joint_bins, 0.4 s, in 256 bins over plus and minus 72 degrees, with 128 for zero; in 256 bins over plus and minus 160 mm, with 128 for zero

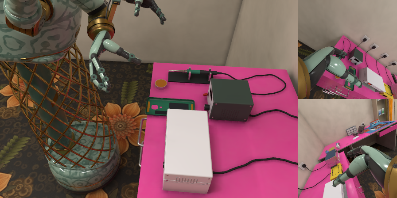R joints 156 31 23 141 77 103 50, 346 -343 287, 78 -50 -38, -56 -83 -5, 81, tips 13 -10 103, 18 89 104, 3 90 105. L joints 138 19 42 143 15 54 53, 380 -16 244, 33 -90 -27, -82 -42 40, 81, tips 13 10 103, 18 -89 104, 3 -89 105. Torso joints 645. Camera 444 -773 664, -6 69 -73, 100 9 0

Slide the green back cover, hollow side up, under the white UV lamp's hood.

101 104 137 126 126 114 136 255 128 128 128 128 128 128 128 128 128 128 128 128 128 128 129 128 255 128 128 128 128 128 128 128 128 128 128
